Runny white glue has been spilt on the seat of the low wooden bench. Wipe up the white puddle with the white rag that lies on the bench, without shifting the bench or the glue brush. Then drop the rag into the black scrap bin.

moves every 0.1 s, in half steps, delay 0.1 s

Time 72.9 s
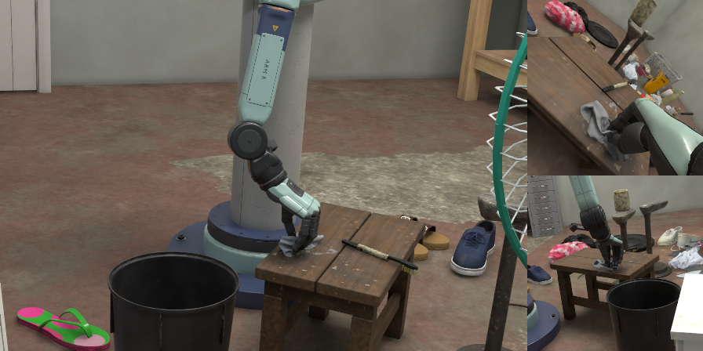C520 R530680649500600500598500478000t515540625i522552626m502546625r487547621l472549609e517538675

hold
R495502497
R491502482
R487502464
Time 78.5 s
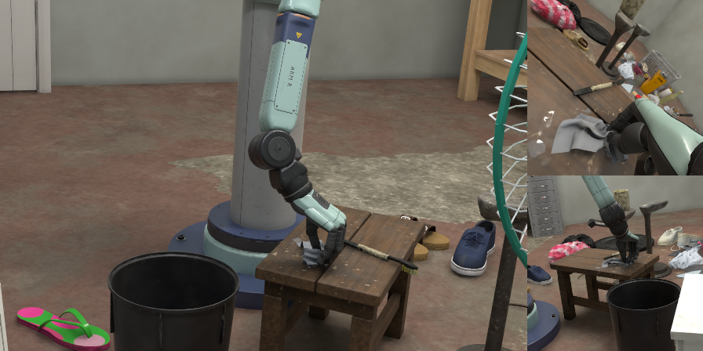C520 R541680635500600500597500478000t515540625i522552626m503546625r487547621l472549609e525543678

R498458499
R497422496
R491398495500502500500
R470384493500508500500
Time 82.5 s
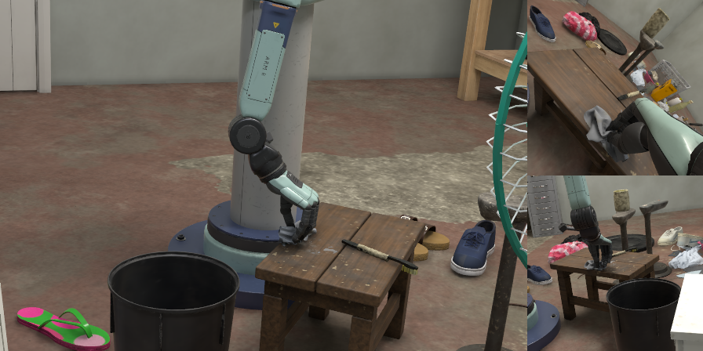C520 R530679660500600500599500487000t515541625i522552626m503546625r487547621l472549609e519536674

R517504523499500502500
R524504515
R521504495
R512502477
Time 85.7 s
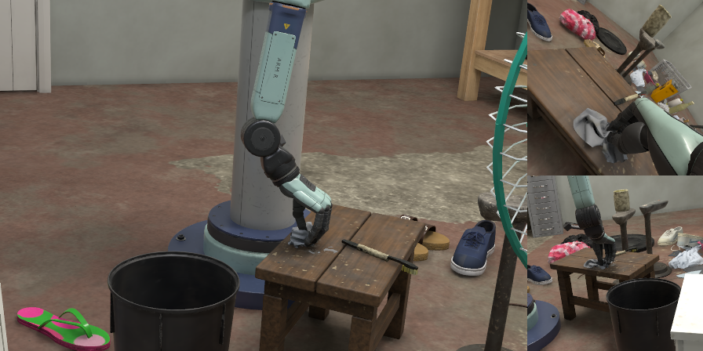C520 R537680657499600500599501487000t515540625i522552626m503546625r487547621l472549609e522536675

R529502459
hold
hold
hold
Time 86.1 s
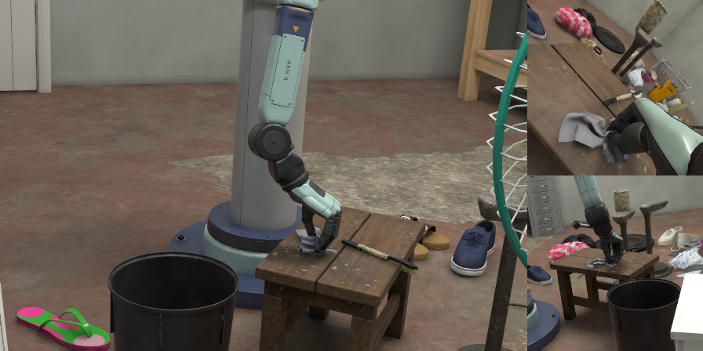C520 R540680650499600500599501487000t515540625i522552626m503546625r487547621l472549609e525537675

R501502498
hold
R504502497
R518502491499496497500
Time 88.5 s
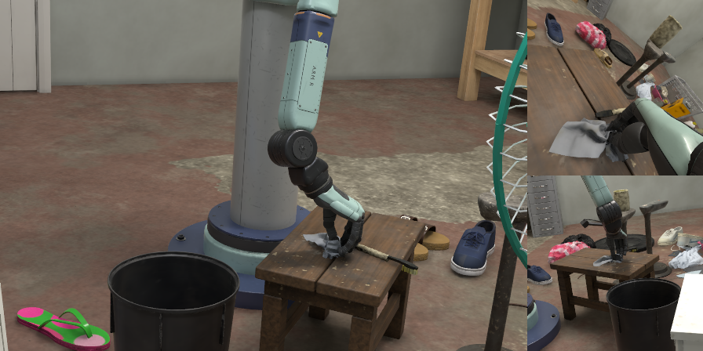C520 R551680649500600500600500508000t515541624i522552626m502546625r487547621l472549609e533541678

R463502510
R475502491
R491504479
R513504471
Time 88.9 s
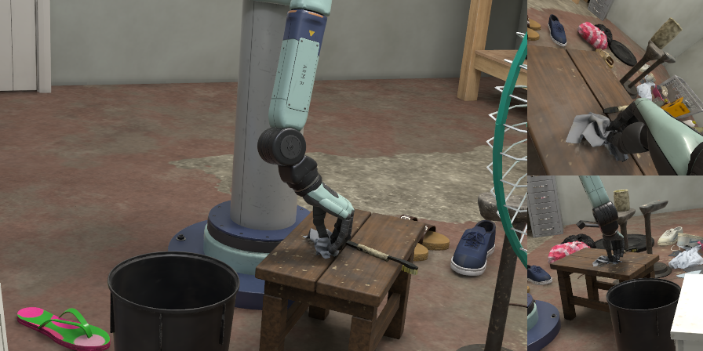C520 R546680650501600500600499507000t515541624i522552626m502546625r487547621l472549609e531540677

R527502474
R534502486
R528502503
R510502519
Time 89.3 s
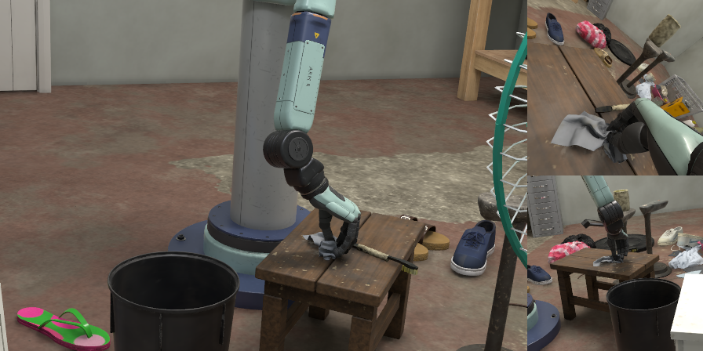C520 R549680647500600500600500508000t515541625i522552626m503546625r487547621l472549609e532542678

R493502526
R474502523
R466502514
R465504498
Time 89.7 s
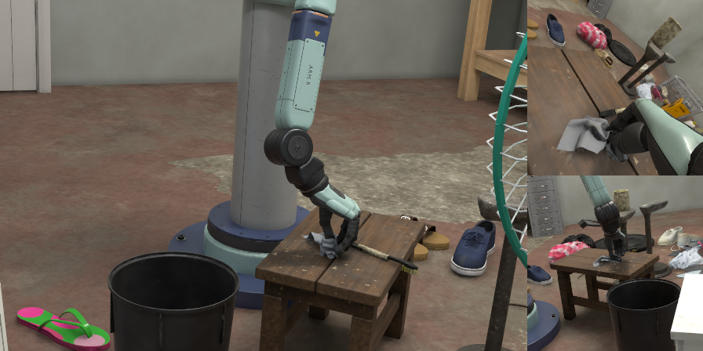C520 R549680650501600500600499507000t515541624i522552626m502546625r487547621l472549609e533541678

R470504480
R473504465
R476502460
R483502468
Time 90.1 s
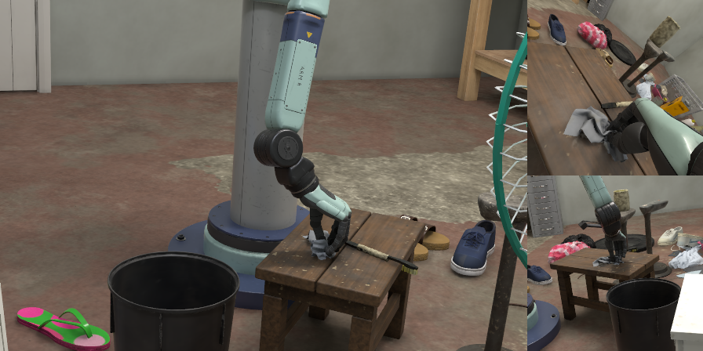C520 R544680647501600500600499508000t515541624i522552626m502546625r487547621l472549609e530542678

hold
hold
hold
hold
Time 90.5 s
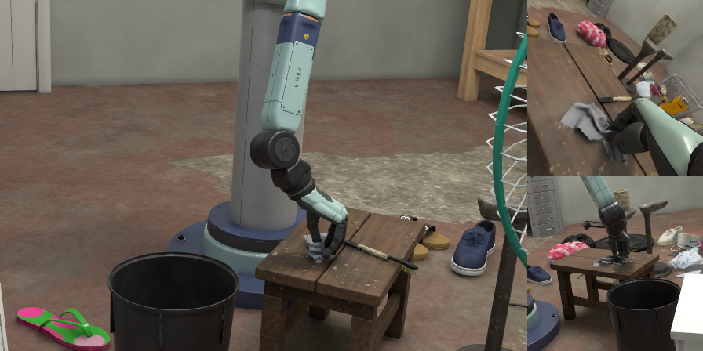C520 R543680644501600500600499508000t515541624i522552626m502546625r487547621l472549609e528544678

R496484498
R494466495
R490436493500502500500
R484414492500506500500
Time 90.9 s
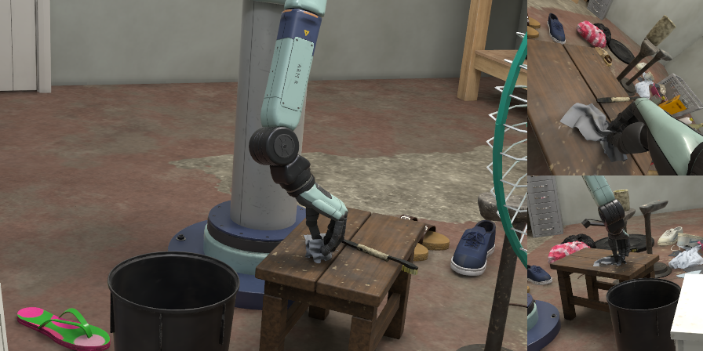C520 R542677644500600500600500507000t515541624i522552626m502546625r487547621l472549609e529541677

R473398488500516500500
R457396482500526500500
R435410473500536500500
R415430464502540501500
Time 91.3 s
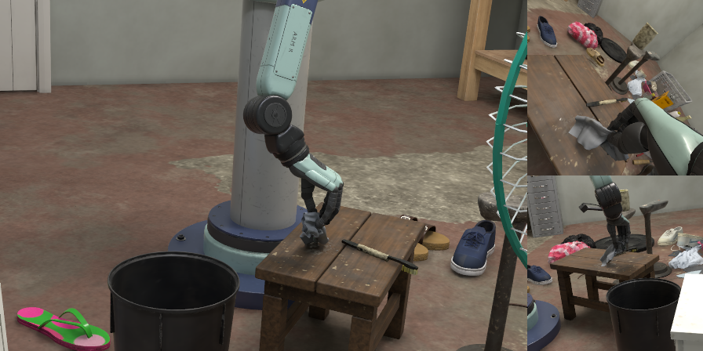C520 R537661642500600499600499498000t515541625i522552626m502546625r487547621l472549609e529525673

R401456457502542501500
R392476452502544501500
R387490452500544500500
R389496453500544500500
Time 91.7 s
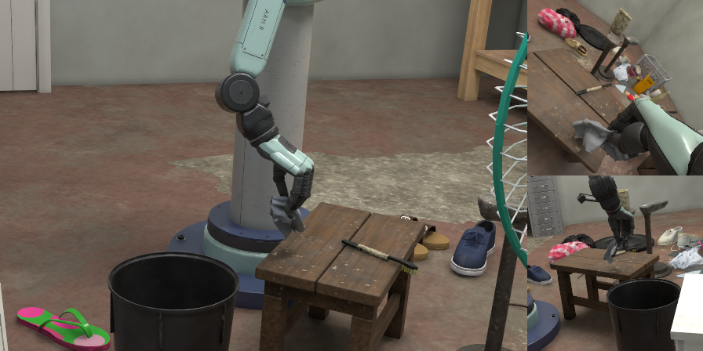C520 R521654635500600500597500474000t515541624i522552626m503546625r487547621l472549609e520516670

R402498460500540500500
R421498465500536500500
R449498477500524500500
hold
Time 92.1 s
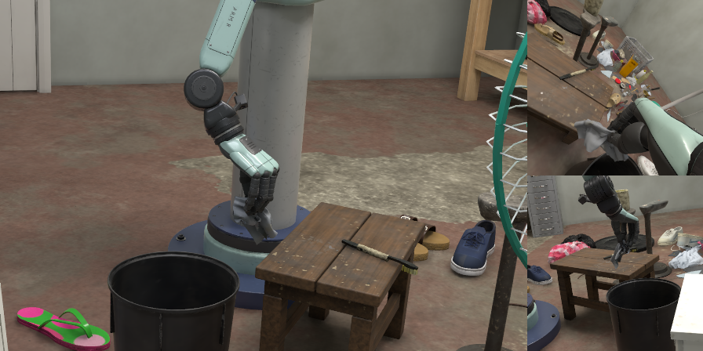C520 R506653628500600500589500454000t515541624i522552626m503546625r487547621l472549609e509517670

hold
hold
R500500500499500502500
hold
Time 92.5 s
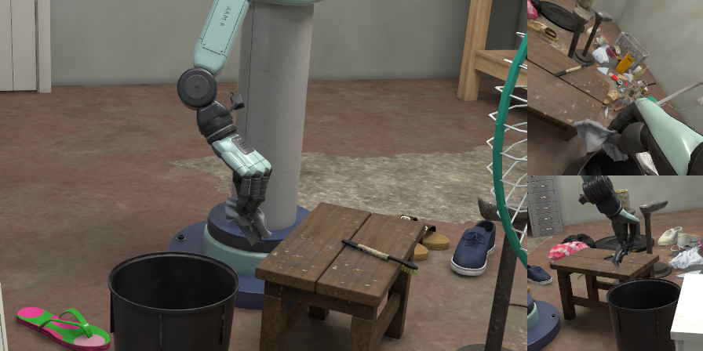C520 R504653627500600500587500450000t515541624i522552626m503546625r487547621l472549609e507518671

hold
hold
hold
hold
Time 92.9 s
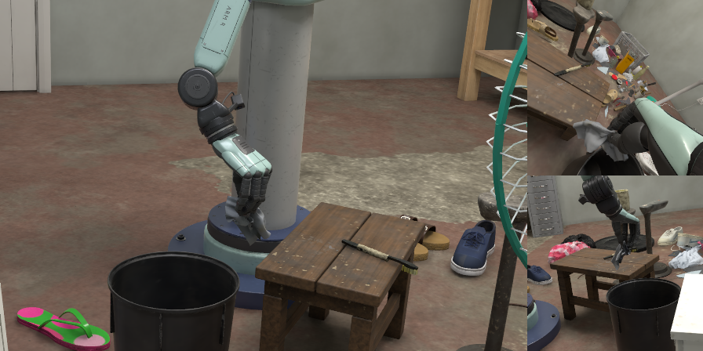C520 R504653627500600500587500450000t515541624i522552626m503546625r487547621l472549609e507517670

R483500489500512500500
R465502477500522500500
R440504464500534500500
R428508456500540500500
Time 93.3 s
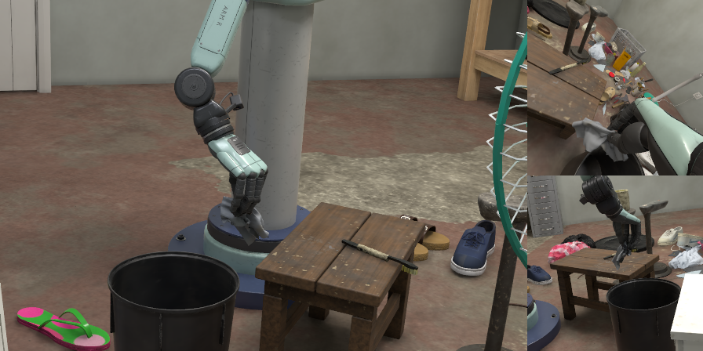C520 R501654625500600500583500445000t515541624i522552626m503546625r487547621l472549609e506518671

R420508451500544500500
R416508449500546500500
R416512449498546499500
R418520450498546499500
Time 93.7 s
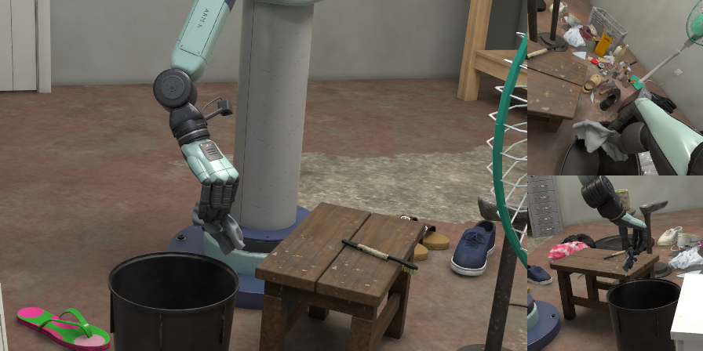C520 R488655617500600500567500426000t515541624i522552626m503546625r487547621l472549609e500521672

R425534454498546499500
R432550457500544500500
R447560468500540500500
R461566475500534500500
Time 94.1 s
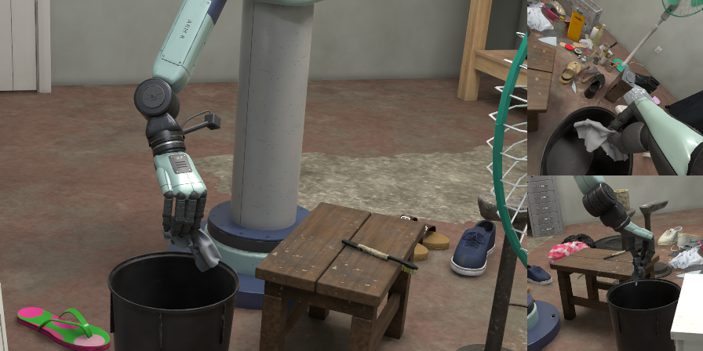C520 R476660610501600500547500412000t515541624i522552626m503546625r487547621l472549609e493529675

R474558484499524502500
R483548489
R492528494
hold
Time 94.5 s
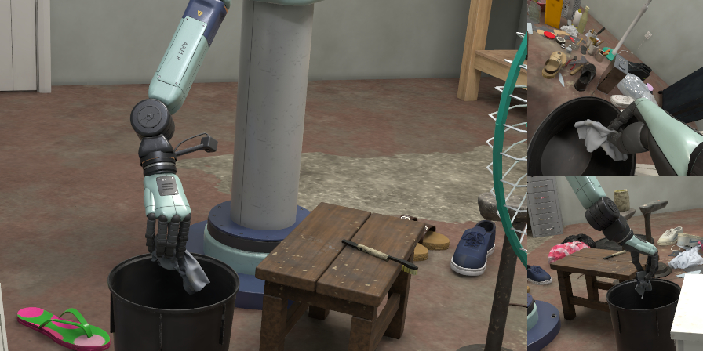C520 R471670607500600500535500406000t515541624i522552626m503546625r487547621l472549609e491542679

hold
hold
R500500500
hold
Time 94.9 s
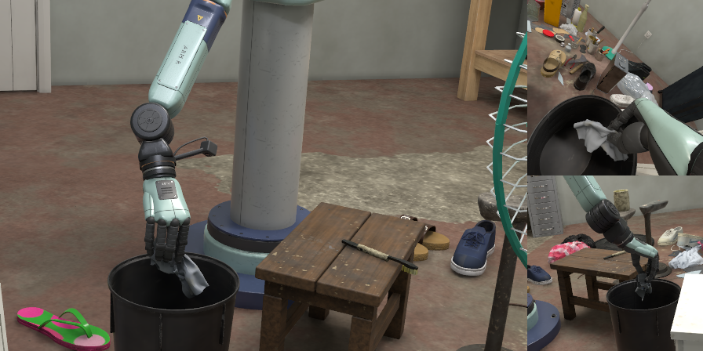C520 R471671607500600500535500406000t515541624i522552626m503546625r487547621l472549609e491544681

hold
Rt504533483i497478490m502493496r500501501l500501500
Rt502518491i498491495m501502498r499509502l497508501
Rt501493499i499510500m501518501r498520501l498521501
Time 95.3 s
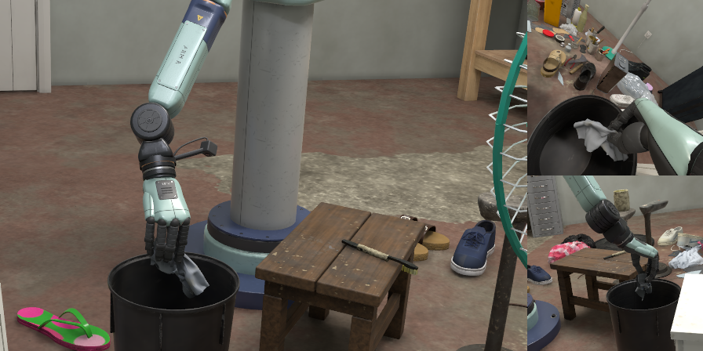C520 R471671607500600500535500406000t515541624i521553626m502546625r487548622l472549609e491544681

Rt500478500i499518500m500526502r500525500l500523500
Rt500474501i499520499m501519500l502515499
Rt500483501m501512500r501509499l501508499
Rt500495500i500505499r501503499l502505499
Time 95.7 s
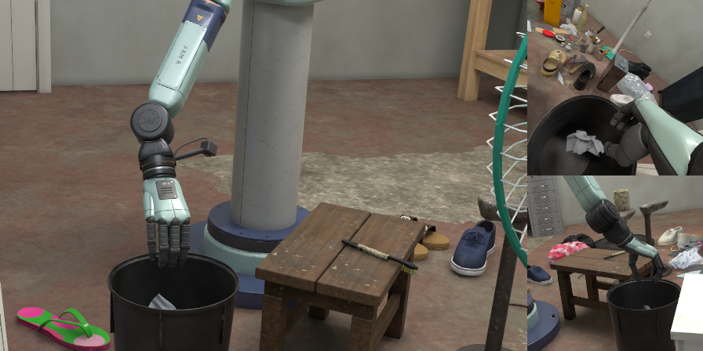C520 R471671607500600500535500406035t515521624i520572626m503570625r487573622l471573610e491544681

hold
Rm500501500l501502500
hold
R499494502t500492500i501508500m500508499r500508500l500508500
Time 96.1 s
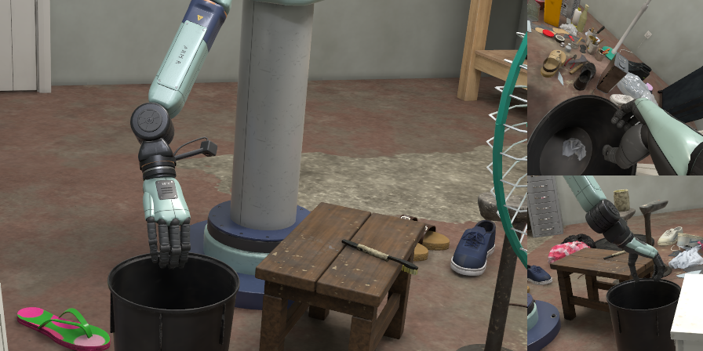C520 R471671607500600500535500406041t515519624i521575625m504574626r488575621l473577609e491544681

R501476507t500485500i500515500m500515499r500515500l500514499
R502450517t500487500i500513500m500513500l500512499
R507422529
R511402535
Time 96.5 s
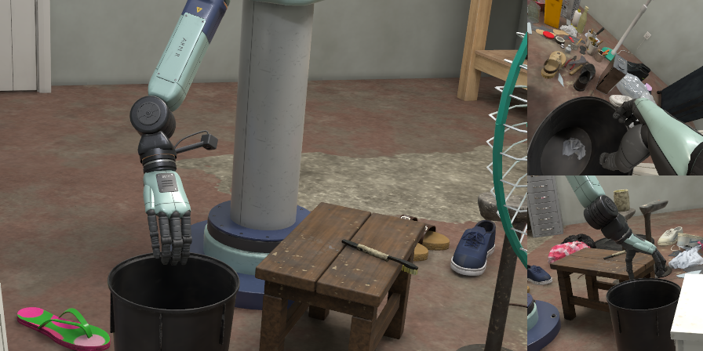C520 R471666608500600500534500406068t515506624i521589625m504588625r488589621l472591608e491539679

R512392538
R510396537
R508414531
R506436523
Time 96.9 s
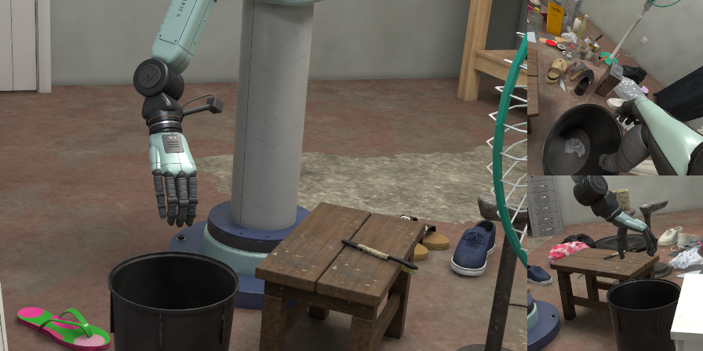C520 R473649614500600499534499406070t515504624i521589625m504589625r488590621l472591608e492517673

R504464514
hold
R501496503
hold
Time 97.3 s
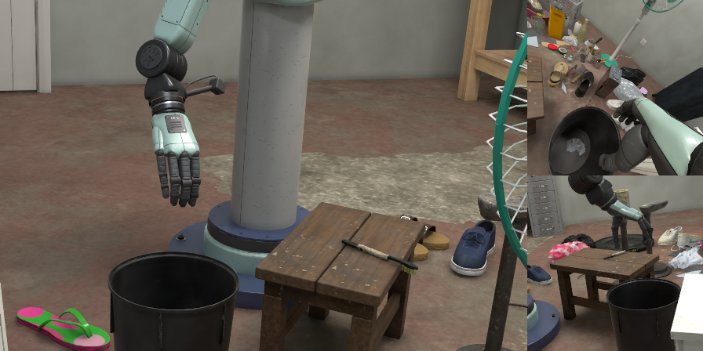C520 R473643616500600500534500406070t515504624i521589625m504589625r488590621l472591608e492507672

hold
hold
hold
hold
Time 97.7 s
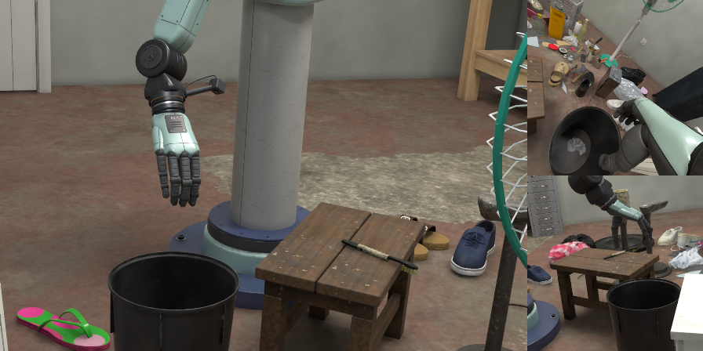C520 R473643617500600500535500406070t515504624i521589625m504589625r488590621l472591608e492507672

hold
hold
hold
hold
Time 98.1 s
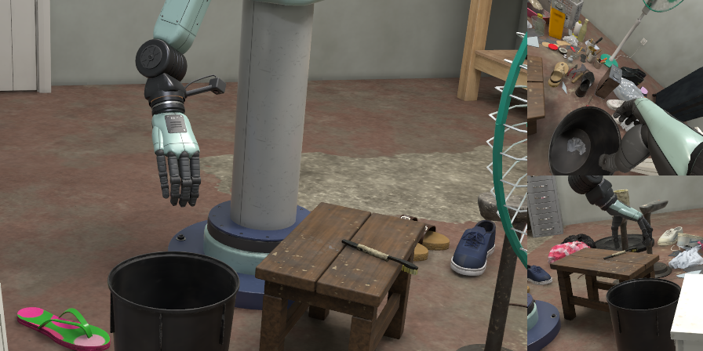C520 R473643617500600500535500406070t515504624i521589625m504589625r488590621l472591608e492507672

hold
hold
hold
hold
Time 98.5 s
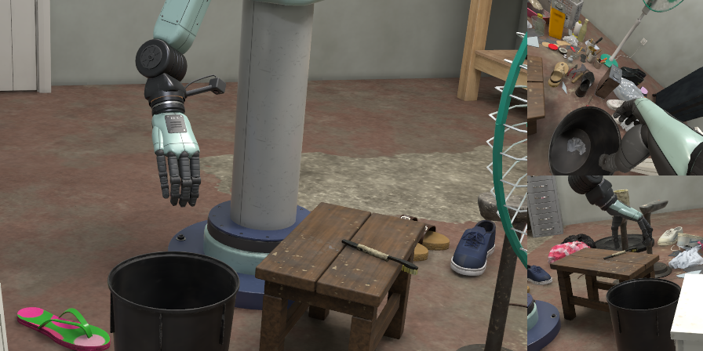C520 R473643617500600500535500406070t515504624i521589625m504589625r488590621l472591608e492507672

hold
hold
hold
hold
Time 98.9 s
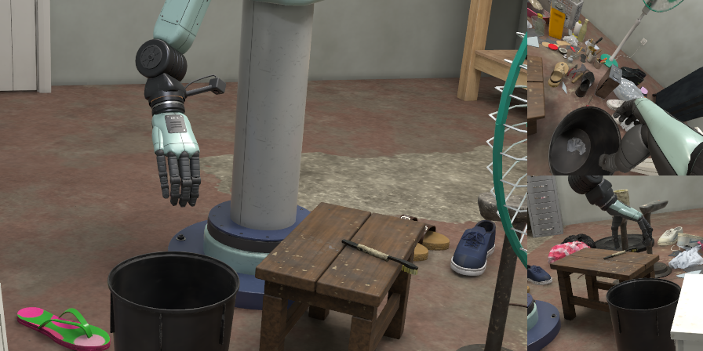C520 R473643617500600500535500406070t515504624i521589625m504589625r488590621l472591608e492507672

done
